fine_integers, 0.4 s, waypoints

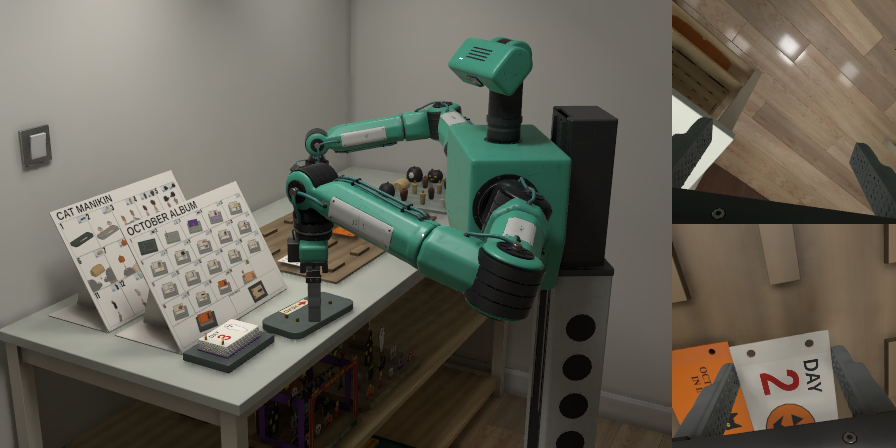R 450 -666 75, 1 0 -100, 85 -52 1, 73. L 457 405 252, 0 0 -100, 0 100 0, 110. Base. Camera 453 1839 876, -2 -95 -32, -100 2 0
45037,-66619,7514,27382,15321,206,7320,45709,40509,25232,2,-31397,0,11000,0,0,0

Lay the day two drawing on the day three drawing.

45288,-52629,8272,27401,15336,201,6932,45728,40527,25217,2,-31402,14,11000,6,0,-2
